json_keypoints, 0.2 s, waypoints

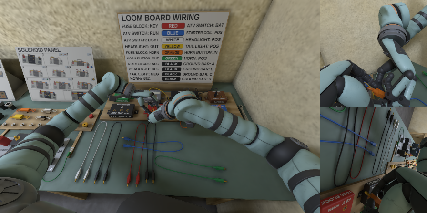R 447 129 116, 71 26 -65, -54 80 -27, 0, tips 15 29 90, 16 47 91, 5 38 52. L 446 138 136, -36 -55 -75, -40 82 -40, 12, tips 13 -22 104, 13 -57 105, 5 -36 64. Base. Head 14 43. Camera 119 21 546, 65 17 -74, 24 -97 -2
{"right": {"points": [361.3, 97.8, 194.3, 452.2, 120.7, 118.8, 441.3, 136.9, 113.3], "thumb": [15.1, 29.3, 90.0], "index": [15.6, 46.8, 90.8], "middle": [5.3, 37.5, 52.5]}, "left": {"points": [489.9, 203.5, 226.3, 439.9, 151.2, 129.3, 452.8, 124.6, 142.3], "thumb": [13.1, -22.0, 104.4], "index": [13.1, -57.4, 105.2], "middle": [4.9, -36.4, 64.3]}, "base": [0.0, 0.0, 0.000], "head": [0.243, 0.751]}

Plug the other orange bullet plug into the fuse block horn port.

{"right": {"points": [361.5, 98.1, 194.5, 452.3, 121.1, 118.8, 441.5, 137.1, 113.4], "thumb": [17.7, 47.0, 79.1], "index": [19.6, 29.4, 78.3], "middle": [5.3, 37.5, 52.4]}, "left": {"points": [489.7, 203.1, 226.0, 439.6, 151.0, 128.8, 452.6, 124.0, 142.1], "thumb": [13.3, -21.6, 104.8], "index": [13.1, -57.0, 105.2], "middle": [5.0, -36.9, 65.7]}}
